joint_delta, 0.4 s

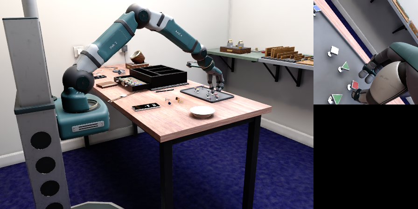R joints -6 44 81 15 -8, 751 85 47, 6 -8 -100, 98 22 4, 23, tips 15 27 124, 21 65 125, 4 66 125. Torso joints 469. Base. Camera -80 -1011 419, 39 87 -31, 91 -42 -3

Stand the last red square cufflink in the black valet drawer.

R500503500495500500t500500500i500499500m500499500 B500500500
